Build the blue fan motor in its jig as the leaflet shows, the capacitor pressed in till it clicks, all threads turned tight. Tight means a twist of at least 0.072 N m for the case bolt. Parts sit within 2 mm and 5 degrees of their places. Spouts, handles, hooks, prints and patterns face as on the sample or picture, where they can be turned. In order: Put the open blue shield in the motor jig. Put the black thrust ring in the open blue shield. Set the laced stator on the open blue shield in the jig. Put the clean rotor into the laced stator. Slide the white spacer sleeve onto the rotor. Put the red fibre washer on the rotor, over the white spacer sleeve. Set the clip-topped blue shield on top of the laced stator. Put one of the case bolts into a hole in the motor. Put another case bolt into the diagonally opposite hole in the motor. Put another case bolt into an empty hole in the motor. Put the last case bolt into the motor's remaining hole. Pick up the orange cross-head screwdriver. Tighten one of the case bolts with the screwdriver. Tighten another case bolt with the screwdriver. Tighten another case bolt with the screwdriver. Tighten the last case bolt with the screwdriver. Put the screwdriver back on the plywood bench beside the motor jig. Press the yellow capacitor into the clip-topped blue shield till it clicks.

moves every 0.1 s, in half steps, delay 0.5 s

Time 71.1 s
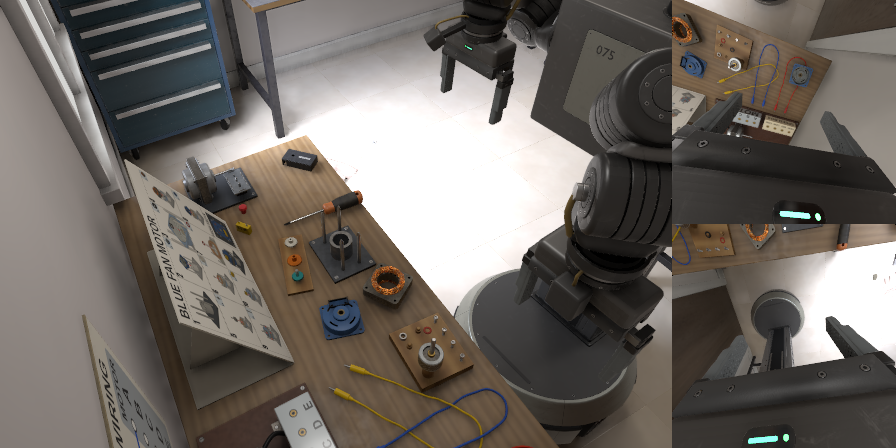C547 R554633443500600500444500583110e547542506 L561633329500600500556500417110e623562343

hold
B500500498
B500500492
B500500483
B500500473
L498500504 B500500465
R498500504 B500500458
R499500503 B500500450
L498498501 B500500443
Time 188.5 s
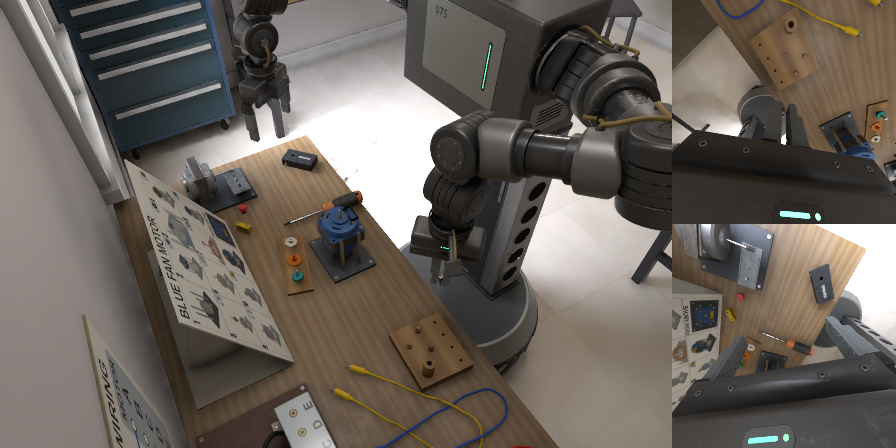C547 R456674490500600500551500586110e452576545 L537679387499600500405499530007e584589355

L414500566
L412502567e413500564
L414506566500500500500e418502568
L416516562e424512567
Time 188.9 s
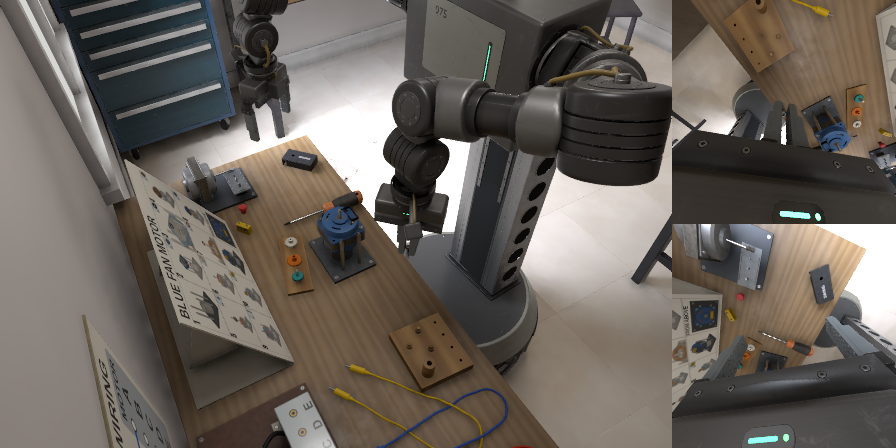C547 R455674490500600500551500586110e452576545 L520675399500600500404500529007e563585365

L437542547e436532549
L460566530e451548528
L484566512e470546509
L497548502
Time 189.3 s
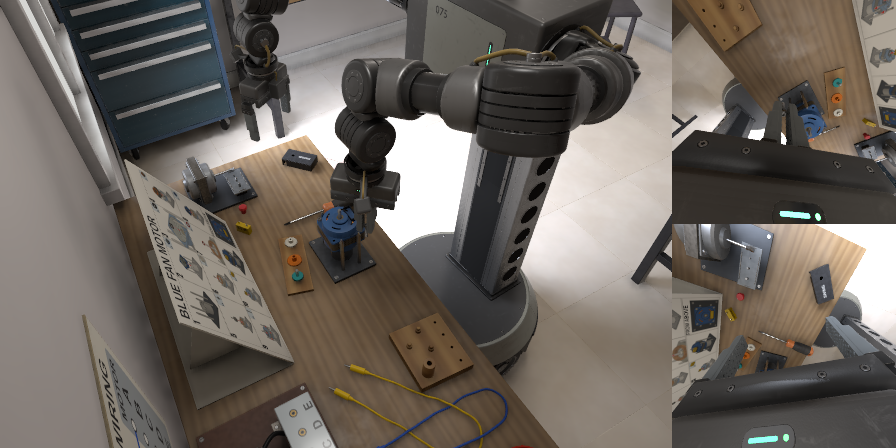C547 R456674490500600500551500586110e452576545 L502675413500600500404500529007e544585378

L501522497
hold
L500500500
hold
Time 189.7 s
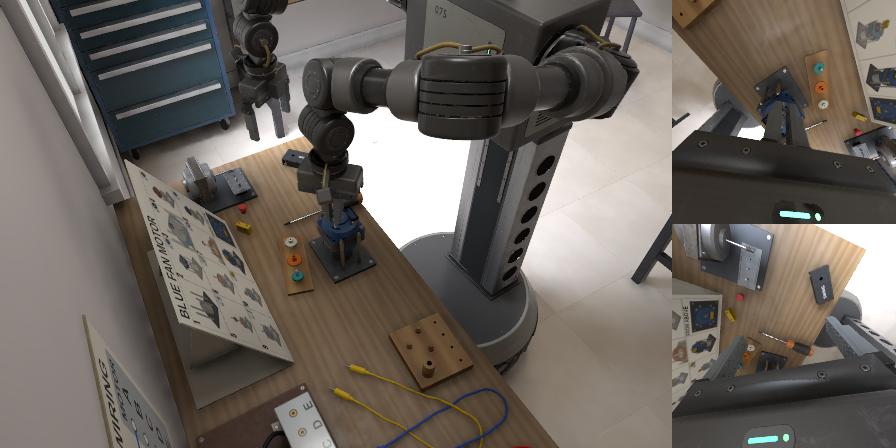C547 R455674490500600500551500586110e452576545 L491685422500600500404501529007e533593386

hold
L500502500
L501506502
L501510502
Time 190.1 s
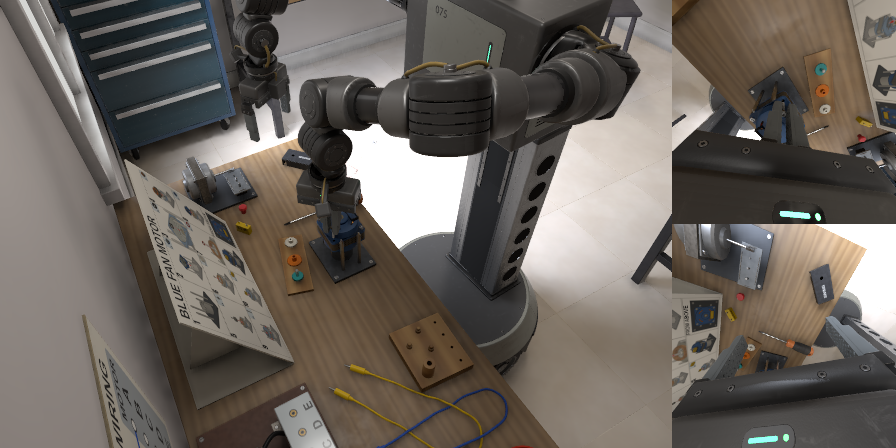C547 R456674490500600500551500586110e452576545 L491689422500600500404500529007e533595386

L500512500
L499512498
L500512500
L500512500
L500512500
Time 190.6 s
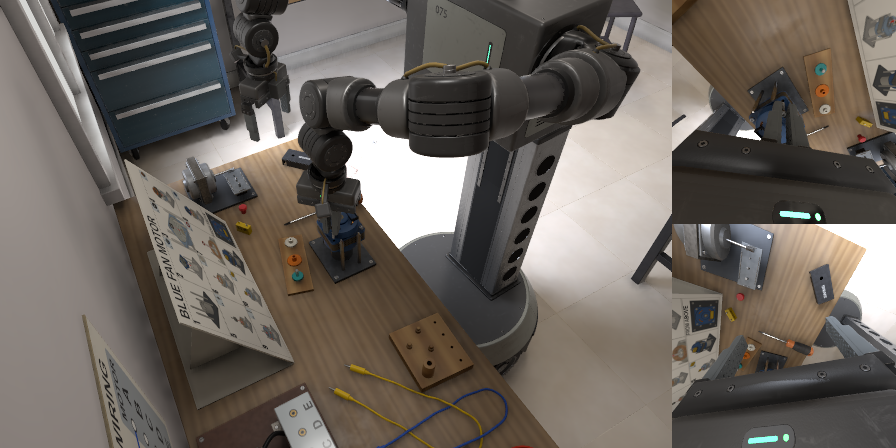C547 R456674490500600500551500586110e452576545 L491690422500600500404500529007e533596386

L500512500
L503512501
L503512501
L500510500
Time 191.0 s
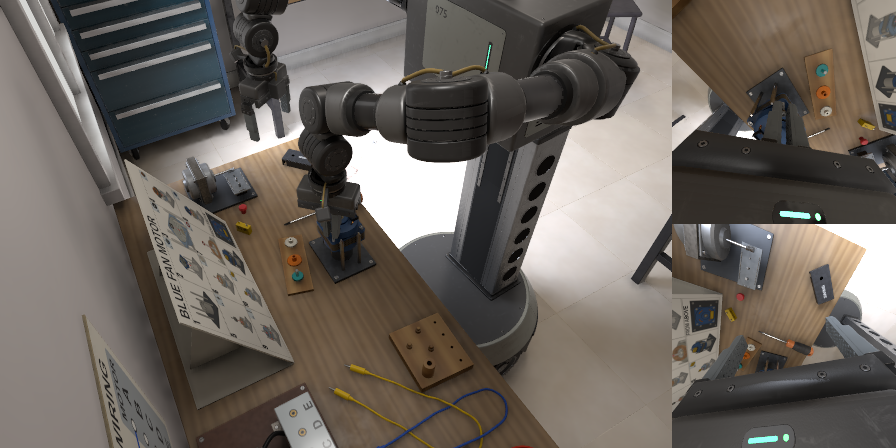C547 R456674490500600500551500586110e452576545 L490693422500600500404500529007e532598385

hold
hold
hold
L502500499500500500505
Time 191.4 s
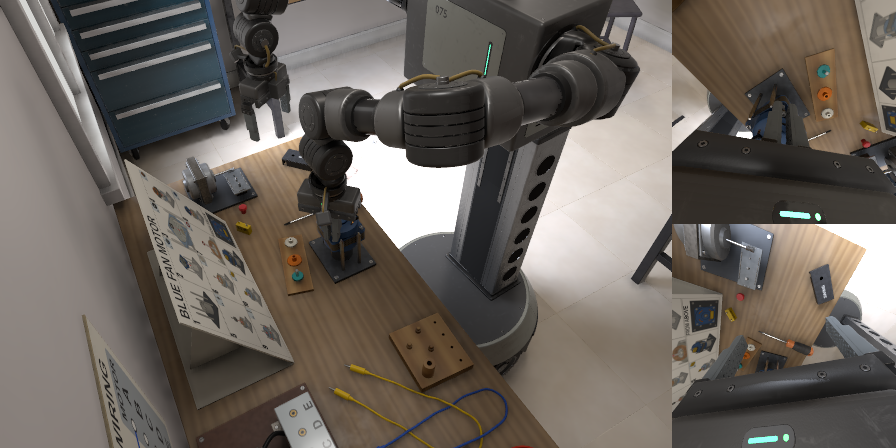C547 R456674490500600500551500586110e452576545 L491696422500600500404500529007e531600385

hold
hold
hold
hold
hold
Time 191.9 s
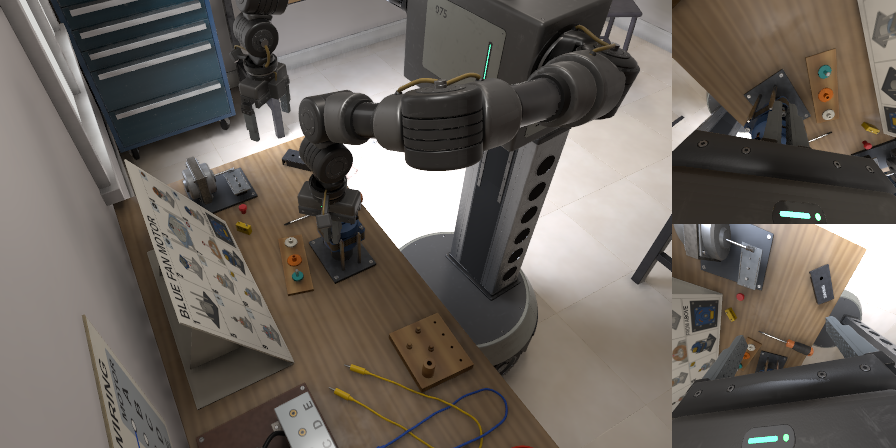C547 R456674490500600500551500586110e452576545 L490697422500600500404500529007e531600385

R511510495500494500460 L502476499
R525520487500484500460 L507454493500502500500
R541534479500474500460 L528442469500508500500
R550544474500468500460 L550446440500512500500e564452451
R556550469502464499473 L566452421502514499500e580456440
R560550467500460500500 L571458413502516499500
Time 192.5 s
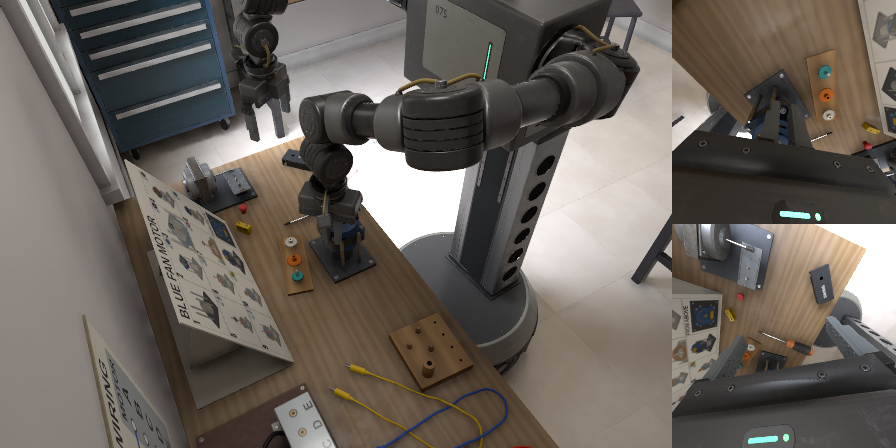C547 R456674490500600500550500586110e452576545 L491697422500600500404500529012e532599385

R561550469500460500500 L572460412500516500500
R559550470500462500500 L571462413500514500500
R557552471500462500500 L572462415499514498500
R557552471499460498500 L572464415499514498500e599480459
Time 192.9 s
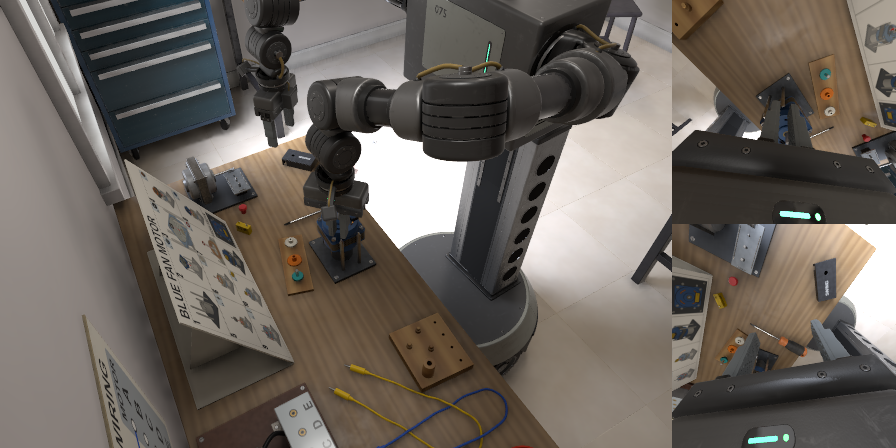C547 R464681485500600500533500594057e451581535 L497685414500600500406500535012e543590377

R555552470499462498500 L570472416499516498500e596484466
R553554472500462500500 L566480421500516500500e590494470
R548554475500464500500 L549496443500512500500
R539552480500466500500e518540446 L532510464499510498500
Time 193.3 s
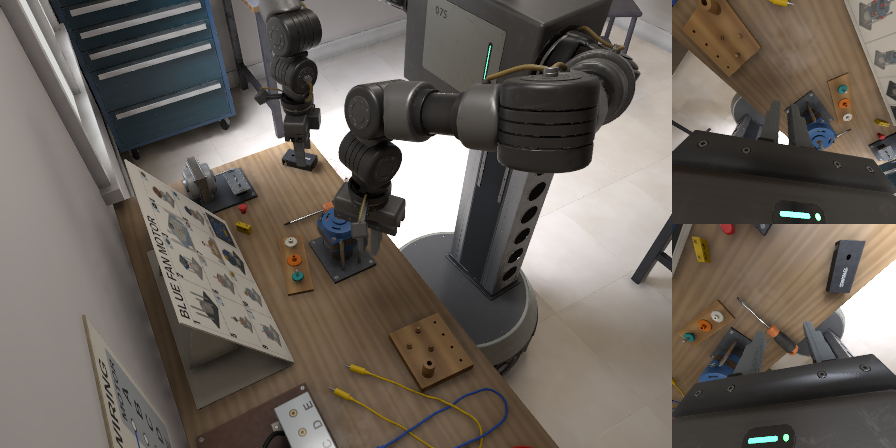C547 R476692479500600500506500600052e452588520 L512677396499600500411499545012e564586364

R523544488500474500500e513532464 L512512485
R511530495497482499500e505522482 L501504497
R504516500499490498500
hold
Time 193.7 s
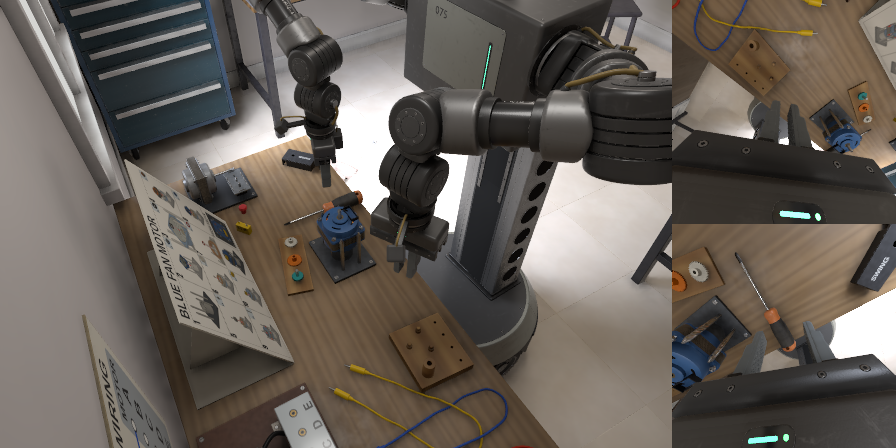C547 R487703473500600501478499598052e455597506 L526672379499600500416499555012e582584358

hold
hold
hold
R497516502498500501500
